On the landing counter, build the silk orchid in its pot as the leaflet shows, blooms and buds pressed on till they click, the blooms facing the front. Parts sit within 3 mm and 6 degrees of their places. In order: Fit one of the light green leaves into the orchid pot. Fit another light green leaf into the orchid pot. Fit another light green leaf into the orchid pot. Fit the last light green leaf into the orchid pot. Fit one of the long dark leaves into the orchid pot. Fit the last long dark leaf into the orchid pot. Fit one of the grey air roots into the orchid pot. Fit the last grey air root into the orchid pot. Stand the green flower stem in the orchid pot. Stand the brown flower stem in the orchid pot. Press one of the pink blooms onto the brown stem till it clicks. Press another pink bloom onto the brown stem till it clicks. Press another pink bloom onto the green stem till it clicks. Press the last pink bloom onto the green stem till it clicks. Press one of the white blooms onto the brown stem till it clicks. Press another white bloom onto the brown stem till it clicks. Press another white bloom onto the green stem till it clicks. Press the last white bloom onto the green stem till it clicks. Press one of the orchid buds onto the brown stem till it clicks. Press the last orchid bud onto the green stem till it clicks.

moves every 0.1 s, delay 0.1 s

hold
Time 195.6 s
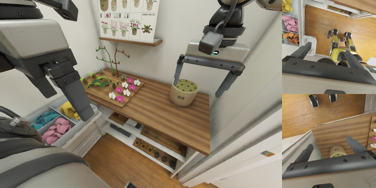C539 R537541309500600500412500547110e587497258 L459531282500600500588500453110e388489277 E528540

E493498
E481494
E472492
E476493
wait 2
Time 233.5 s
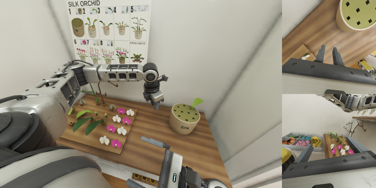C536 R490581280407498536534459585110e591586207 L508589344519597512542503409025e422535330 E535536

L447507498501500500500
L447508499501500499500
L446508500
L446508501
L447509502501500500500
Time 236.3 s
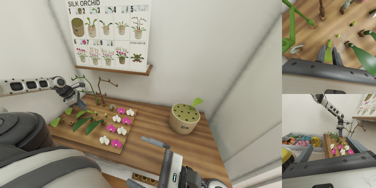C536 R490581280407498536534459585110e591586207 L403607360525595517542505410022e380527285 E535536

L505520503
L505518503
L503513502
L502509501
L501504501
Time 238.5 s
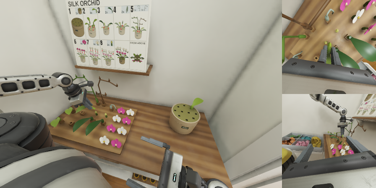C536 R490581280407498536534459585110e591586208 L423596351517596521523517404014e379523280 E535536

L550485485504515507500
L550486486504515507500
L550486487503515507500
L551487489502515507500
L552487491502516507500
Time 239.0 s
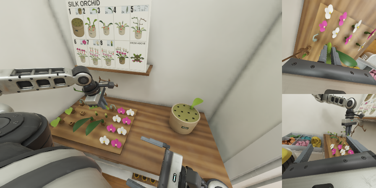C536 R490581280407498536534459585110e591586208 L448588344511597524496524403014e383525291 E535536

L552488492502516508500
L552488494503515508500
L553489496502515508500e549513551
L553491497502515508500
L553493499502515508500
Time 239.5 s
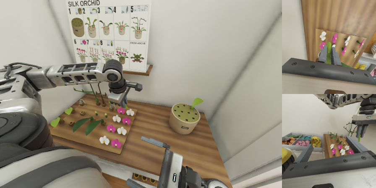C536 R490581280407498536534459585110e591586207 L476581340503597525464525410014e403533318 E535536

L554495501501515508500
L554496503501515508500
L554498504501515508500
L553500507501515508500
L553502509501515508500
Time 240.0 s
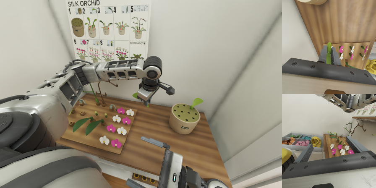C536 R490581280407498536534459585110e591586207 L508579342495596528434518427014e444536336 E535536

L553505510500515507500e557496500
L552507512500515507500e554493496
L551509514500515508500e554496491
L550510514500515508500
L545511513500511506500
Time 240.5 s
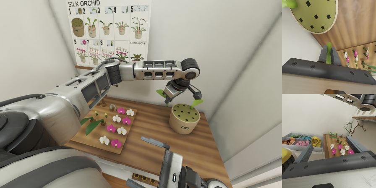C536 R490582280407498536534459585110e591586207 L534582348488595529417506445014e469534334 E535536

L537512512501507503500
L524512509500504501500
L513510506
L505506503
hold
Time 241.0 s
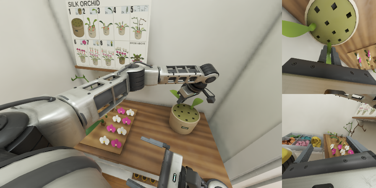C536 R490582280407498536534459585110e591586207 L551587353485594531410500456014e488535327 E535536

hold
hold
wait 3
L501502501501500500500
L501505501
L501507500
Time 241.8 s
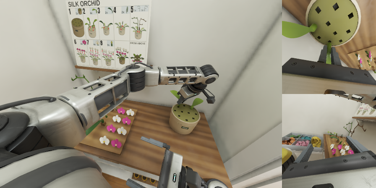C536 R490582280407498536534459585110e591586207 L551589353485594531410501456014e488536326 E535536

L500509500
L500512500
L500514500
L500512500
L500509500
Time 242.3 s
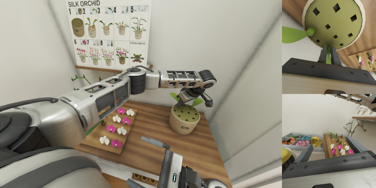C536 R490582280407498536534459585110e591586207 L551594353485594532410500456014e488539326 E535536

L500505500
hold
hold
L500501500500499500511
hold
hold
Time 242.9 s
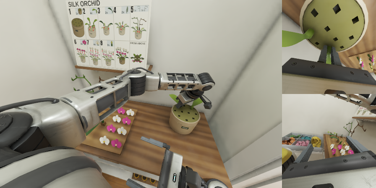C536 R490582280407498536534459585110e591586207 L551596353485594532410501455019e488540326 E535536

hold
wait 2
L501492498
L501484494
L493480490500497499500
L482481488500492497500
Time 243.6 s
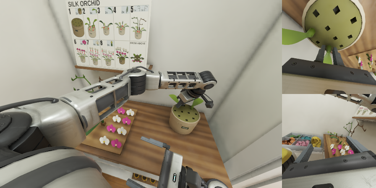C536 R490582280407498536534459585110e591586207 L551592351485594532411501455025e487537327 E535536

L471480488500487495500e469492516
L464481488500484494500e464493516
L459483490500482494500e459490515
L457486492499481494500e458489512
L455491494499481494500e455488510
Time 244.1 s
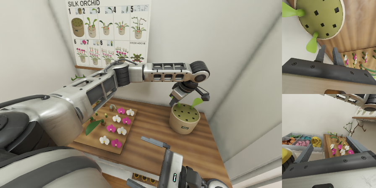C536 R490581280407498536534459585110e591586207 L533581345487595528427510433025e467532335 E535536

L454493495499481494500e453487505
L453496496498481495500e452493503
L453496497498481495500
L453499496499481495500
L453501495499481495500
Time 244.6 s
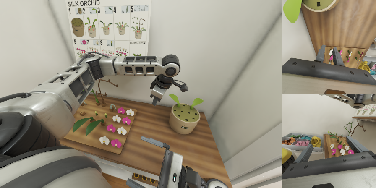C536 R490581280407498536534459585110e591586207 L511578343488597523453515413025e446529336 E535536

L453502494498482496500
L454502493498482496500
L454503492499481496500
L454504490499481496500
L455504489498481496500
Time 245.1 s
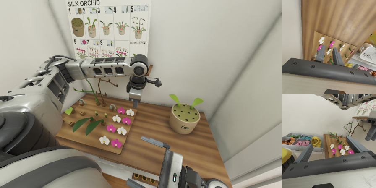C536 R490581280407498536534459585110e591586207 L483580339490598517491516402025e414531326 E535536

L455504489498481496505
L455505489498481497500
L455506489498481497500
L456506489498481497500
L456506489498482497500
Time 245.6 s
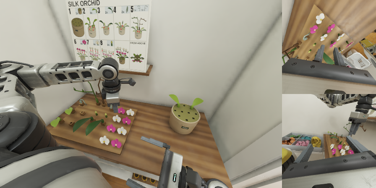C536 R490581280407498536534459585110e591586207 L458582332493599511527512405030e391530305 E535536

L455507490498482497500e471496451
L454508491498481498500e475498450
L455507493498481498500
L455507495498481498500
L454508497498481498500
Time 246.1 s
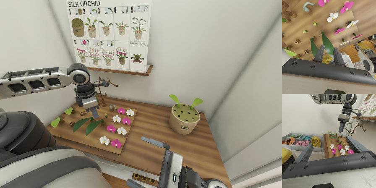C536 R490582280407498536534458585110e591586207 L436586328495600506557508418030e380529284 E535536

L454508500498481499500
L455508504498481499500e497499475
L456508507498481499500e499502484
L457507512498481499500e499503491
L458507517498481499500
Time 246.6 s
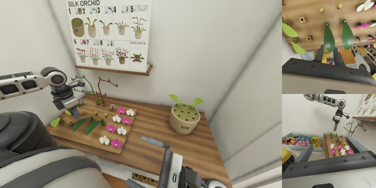C536 R490581280407498536534459585110e591586207 L411590329497600500582502443030e377527267 E535536

L460508521497481500500
L462508524497482500500
L464507527498482500500
L466507530498481500500e504506527
L469509532497481501500
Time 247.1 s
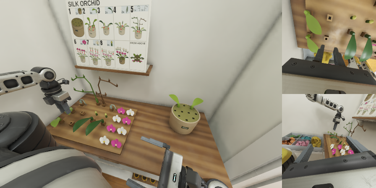C536 R490581280407498536534459585110e591586207 L390594340500600495597499476030e378527273 E535536

L471510534497481501500
L474511536497481501500
L478512537497482501500
L485514534498484502500
L491516529498486502500
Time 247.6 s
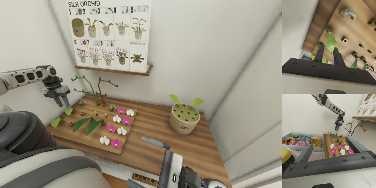C536 R490582280407498536534459585110e591586207 L373601360503599488599499515030e387531300 E535536

L497514520499490501500
L502510513500495501500
L502505505500498501500
hold
L500500501
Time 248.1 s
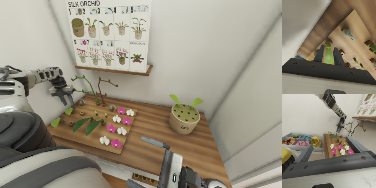C536 R490582280407498536534459585110e590586207 L372606368503599487596501528030e394533310 E535536

hold
hold
hold
hold
L501509498
L501517497
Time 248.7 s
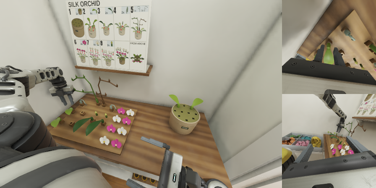C536 R490582280407498536534459585110e590586207 L372606368503599487596501527030e394533310 E535536

L501520497
L500518498
L500513498
L500508499
L500504500
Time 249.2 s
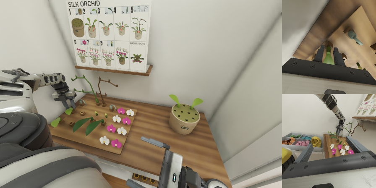C536 R490582280407498536534459585110e590586207 L373615367503599487596501528030e396535311 E535536

hold
L500500500
L500500500501500500470
hold
hold
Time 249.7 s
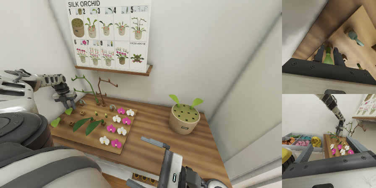C536 R490582280407498536534459585110e590586207 L373616367503599487596501527014e396535311 E535536

hold
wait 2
L500490499
L501481499
L501475496500501500500
L502475493499503500500
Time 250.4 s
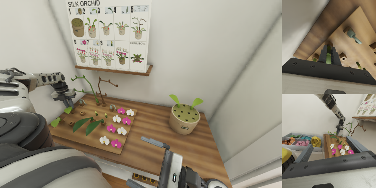C536 R490582280407498536534459585110e590586207 L373612366502599488596501527014e394533309 E535536

L507473486500506499500
L515470480500510498500e478496466
L524469475500512498500e479498463
L534471473500514499500e484499466
L541475473500515500500e488499471
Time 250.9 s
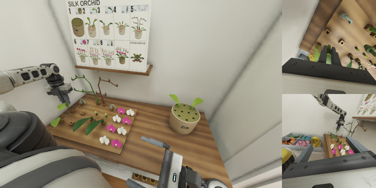C536 R490581280407498536534459585110e591586207 L381595357502599488599500511014e382530290 E535536

L545479473500515499500
L547482475500515499500
L549485477499515499500
L551487479499515499500
L552489481499515499500
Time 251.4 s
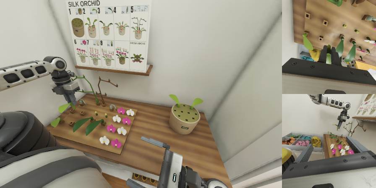C536 R490582280407498536534459585110e591586207 L403585345498599490599500485014e380529283 E535536

L553491483499515499500e504503514
L555493485499515499500e508504522
L556494488499515500500e511502529
L555495490499515500500
L555496491500515500500
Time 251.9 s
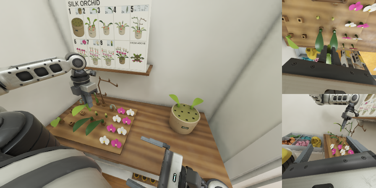C536 R490581280407498536534459585110e591586207 L432580336495599490591500458014e383530291 E535536

L556498493499515500500
L556499495499515499500
L555500497499515499500
L555501498500515500500
L556502499500514500500e547499539
